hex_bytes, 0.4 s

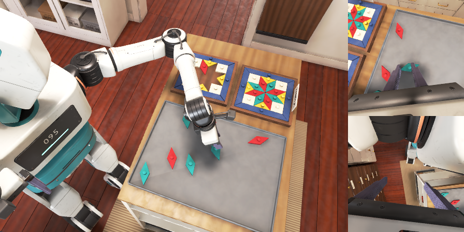R -384 710 122, 0 100 0, 56 0 83, 128. L 167 868 401, 37 93 5, 10 1 -99, 36. Base. Camera 936, 1 86 50, 100 -1 0

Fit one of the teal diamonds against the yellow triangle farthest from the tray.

8008008008008008000007BA8758A0800800800B8E800800800
